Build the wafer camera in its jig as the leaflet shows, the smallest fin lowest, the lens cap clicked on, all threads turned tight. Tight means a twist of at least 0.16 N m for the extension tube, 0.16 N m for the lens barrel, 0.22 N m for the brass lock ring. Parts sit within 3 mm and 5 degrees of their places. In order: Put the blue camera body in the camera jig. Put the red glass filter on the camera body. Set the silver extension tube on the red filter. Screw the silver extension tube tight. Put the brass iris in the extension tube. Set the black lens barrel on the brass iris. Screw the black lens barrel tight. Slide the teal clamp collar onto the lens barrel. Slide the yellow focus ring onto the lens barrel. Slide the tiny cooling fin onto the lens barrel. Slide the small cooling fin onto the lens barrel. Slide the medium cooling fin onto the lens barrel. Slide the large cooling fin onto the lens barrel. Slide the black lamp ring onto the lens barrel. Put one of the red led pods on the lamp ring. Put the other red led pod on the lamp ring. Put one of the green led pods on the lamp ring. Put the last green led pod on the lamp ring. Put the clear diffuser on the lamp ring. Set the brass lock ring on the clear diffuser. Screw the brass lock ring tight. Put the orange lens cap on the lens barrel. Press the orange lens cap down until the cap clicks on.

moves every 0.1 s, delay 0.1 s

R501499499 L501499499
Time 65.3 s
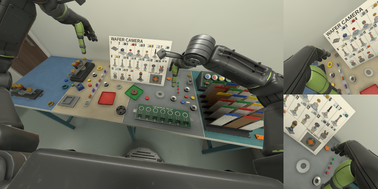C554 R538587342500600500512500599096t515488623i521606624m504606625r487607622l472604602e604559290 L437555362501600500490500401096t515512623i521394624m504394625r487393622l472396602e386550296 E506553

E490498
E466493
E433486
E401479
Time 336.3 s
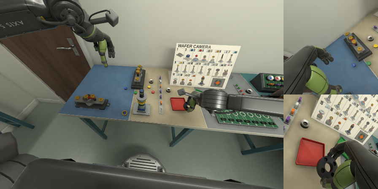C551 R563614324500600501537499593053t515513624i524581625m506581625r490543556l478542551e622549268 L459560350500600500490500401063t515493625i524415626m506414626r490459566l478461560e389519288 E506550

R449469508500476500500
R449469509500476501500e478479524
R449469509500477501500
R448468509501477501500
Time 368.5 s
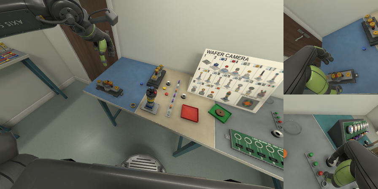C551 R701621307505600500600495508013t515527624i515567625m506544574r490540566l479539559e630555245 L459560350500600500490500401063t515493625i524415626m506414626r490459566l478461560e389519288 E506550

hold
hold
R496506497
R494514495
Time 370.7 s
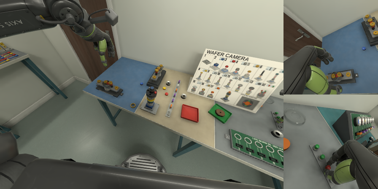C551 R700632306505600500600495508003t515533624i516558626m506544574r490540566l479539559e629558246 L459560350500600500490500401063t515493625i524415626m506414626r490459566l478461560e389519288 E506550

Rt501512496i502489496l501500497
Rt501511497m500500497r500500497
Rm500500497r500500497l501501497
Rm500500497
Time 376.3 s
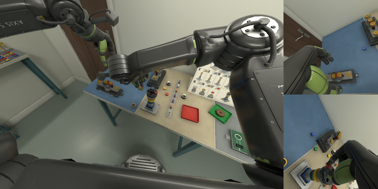C551 R500590338532595499514496599001t516535623i516557625m506545563r489543556l478541551e555527304 L459560350500600500490500401063t515493625i524415626m506414626r490459566l478461560e390519288 E506550

R515505505
R507502501
R502500499
hold
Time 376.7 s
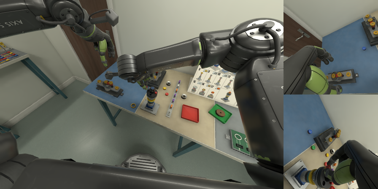C551 R504592339533594498515496599001t516535623i516557625m506545563r489543556l478541551e558527304 L459560350500600500490500401063t515493625i524415626m506414626r490459566l478461560e390519288 E506550

hold
hold
hold
R503499498t500509497i502489496
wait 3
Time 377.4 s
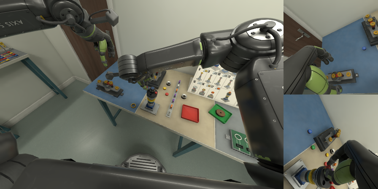C551 R504592339533594499515496599001t515535623i516557625m506545563r489543556l478541551e558527304 L459560350500600500490500401063t515493625i524415626m506414626r490459566l478461560e390519288 E506550

R503502497500501499500
R506505496
R506505496
R505503498
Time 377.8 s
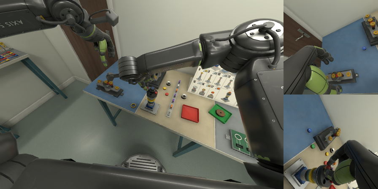C551 R506594338534594498516496599001t515535623i516557625m506545563r489543556l478541551e559528304 L459560350500600500490500401063t515493625i524415626m506414626r490459566l478461560e390519288 E506550

R504502499
R502501499
R500500499500500501500
R499500499501500503500
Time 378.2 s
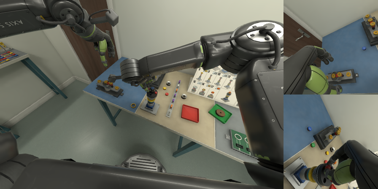C551 R506595338533594498516496599001t515535623i516557625m506545563r489543556l478541551e559528305 L459560350500600500490500401063t515493625i524415626m506414626r490459566l478461560e390519288 E506550

R501500498502500507500
R503500497502500511500
R505500498502500514500
R506500498502500513500
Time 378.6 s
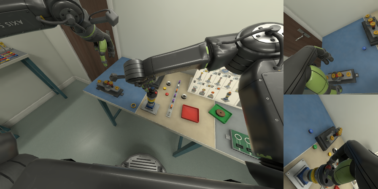C551 R506595338524597500516496599001t515535623i516557625m506545563r489543556l478541551e564529304 L459560350500600500490500401063t515493625i524415626m506414626r490459566l478461560e390519288 E506550

R504500498501500508500
hold
hold
hold
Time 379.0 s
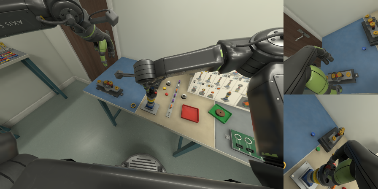C551 R507596338512599502517496598001t515535623i516557625m506545563r489543556l478541551e571531303 L459560350500600500490500401063t515493625i524415626m506414626r490459566l478461560e389519288 E506550

hold
hold
Rt501505499i501495499
R501500499t499500500i500499500
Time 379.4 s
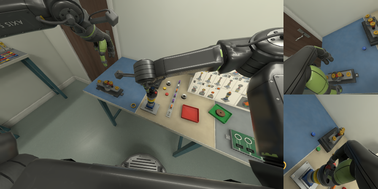C551 R507596338512599502517496599001t515535623i516557625m506545563r489543556l478541551e571531303 L459560350500600500490500401063t515493625i524415626m506414626r490459566l478461560e390519288 E506550

Rt500498500i500502500
Rt500496500i500504499
Rt500495500i499504499
hold
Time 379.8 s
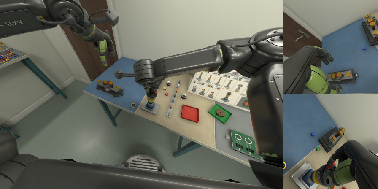C551 R507596338512599502517496598004t515533623i516560625m506545563r489543556l478541551e571531303 L459560350500600500490500401063t515493625i524415626m506414626r490459566l478461560e390519288 E506550

R501500499
Rt500496500
hold
hold
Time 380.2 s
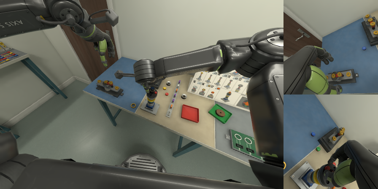C551 R507596338512599502517496598008t515531623i515562625m506545563r489543556l478541551e571531303 L459560350500600500490500401063t515493625i524415626m506414626r490459566l478461560e390519288 E506550

R501497499t501497501
R500494499
R498489500499500498500t501499501i500502500m500500501r500500501l500500501
R495485500497500494500t500502501m500498504r500499502l500500503
